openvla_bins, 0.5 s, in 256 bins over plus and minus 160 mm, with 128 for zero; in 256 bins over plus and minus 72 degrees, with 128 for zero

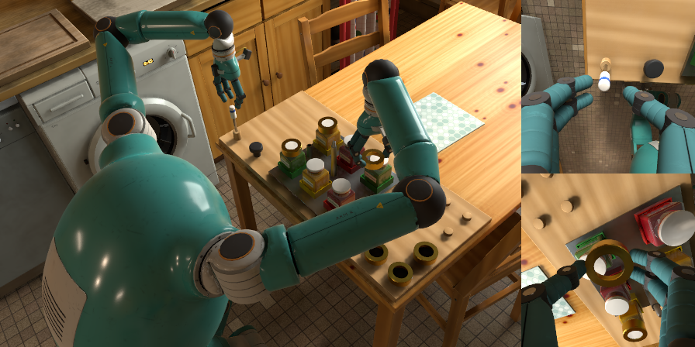R 275 -43 1172, 11 68 72, -97 24 -8, 46, tips 0 -32 145, 12 31 146, -12 31 146. L -80 -209 1364, 10 68 73, 60 54 -59, 34, tips 0 26 145, 12 -25 147, -12 -25 147. Base. Camera 1747, -11 -68 -73

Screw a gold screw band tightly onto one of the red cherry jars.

104 77 177 118 67 62 63 128 128 128 128 128 128 128 128 128 128 128 128 128 128 128 69 128 128 128 128 128 128 128 128 128 128 128 128
